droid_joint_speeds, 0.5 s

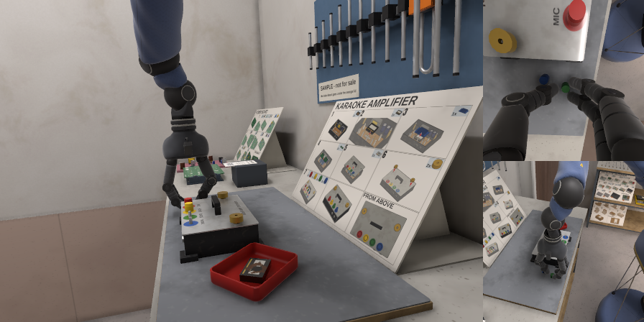R joints 130 8 -120 112 -53 28 30, 630 101 44, 0 1 -100, -96 28 0, 15, tips 0 -19 177, 15 19 178, -15 18 178. Torso joints 449. Base. Camera 419 -614 252, 45 88 -16, 88 -46 -7

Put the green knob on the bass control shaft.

[-0.02, 0.00, 0.00, 0.00, 0.00, -0.02, 0.00, 0.98, 0.000, 0.003, 0.000, 0.000, -0.013, 0.000, 0.000, -0.003, 0.000, 0.001, 0.000, 0.000, 0.000]
